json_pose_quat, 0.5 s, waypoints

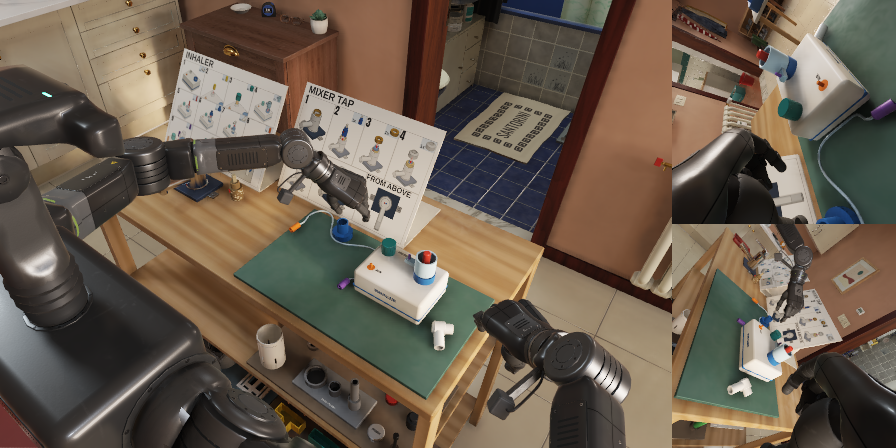R 433 -359 202, 34 11 -93, 39 88 25, 37, tips 15 11 125, 15 82 125, 7 43 74, -10 40 66, -22 39 60. L 636 73 116, 37 7 -93, -19 98 0, 33, tips 15 -14 125, 15 -80 125, 6 -44 74, -10 -40 66, -21 -39 60. Base. Camera -96 -452 883, 59 46 -66, 61 -79 -1
{"right": {"position": [0.433, -0.359, 0.202], "rotation": [0.157, 0.221, 0.958, 0.094], "gripper": 0.037, "thumb": [0.015, 0.011, 0.125], "index": [0.015, 0.082, 0.125], "middle": [0.007, 0.043, 0.074], "ring": [-0.010, 0.040, 0.066], "little": [-0.022, 0.039, 0.060]}, "left": {"position": [0.636, 0.073, 0.116], "rotation": [0.193, -0.095, 0.976, 0.019], "gripper": 0.033, "thumb": [0.015, -0.014, 0.125], "index": [0.015, -0.080, 0.125], "middle": [0.006, -0.044, 0.074], "ring": [-0.010, -0.040, 0.066], "little": [-0.021, -0.039, 0.060]}, "base": [0.000, 0.000, 0.000]}

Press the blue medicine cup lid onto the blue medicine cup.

{"right": {"index": [0.015, 0.083, 0.125], "middle": [0.007, 0.044, 0.073], "little": [-0.021, 0.039, 0.060]}, "left": {"position": [0.647, 0.113, 0.087], "rotation": [0.191, -0.099, 0.976, 0.019], "gripper": 0.034, "thumb": [0.015, -0.013, 0.125], "ring": [-0.010, -0.041, 0.065]}, "base": [0.000, 0.001, 0.000]}
